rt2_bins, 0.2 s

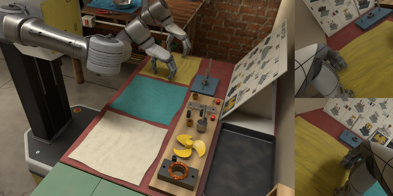R 544 102 22, 3 6 -100, 100 0 3, 55, tips 13 16 134, 25 87 136, 6 87 135, -11 87 132. L 544 297 21, 2 -8 -100, -100 0 -2, 56, tips 13 -15 134, 25 -87 135, 6 -87 135, -12 -87 131. Base. Camera 855 -846 677, -29 72 -63, 92 38 1

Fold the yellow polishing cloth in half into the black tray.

0 128 128 128 128 128 128 109 128 128 128 128 128 128 128 128 128 128 128 128 128 128 128 128 128 128 109 128 128 128 128 128 128 128 128 128 128 128 128 128 128 128
